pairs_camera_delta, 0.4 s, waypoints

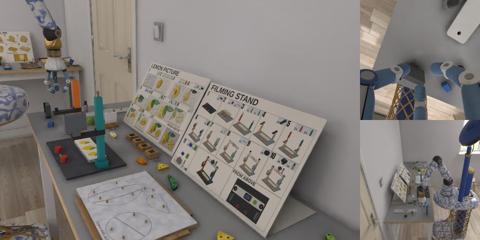R -563 -141 1382, -4 94 33, 50 31 -81, 34, tips 0 -25 146, 22 13 147, -22 12 146. Base. Camera 476, 4 -94 -33

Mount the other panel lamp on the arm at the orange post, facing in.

position x=+0 y=+0 z=-1 rotation rx=+0.0 ry=+0.0 rz=-0.1 grip=-1 thumb thumb_x=+0 thumb_y=+0 thumb_z=+0 index index_x=+0 index_y=+1 index_z=+0 middle middle_x=+0 middle_y=+0 middle_z=+0 | base forward=-48 left=+13 turn_left=+0.0
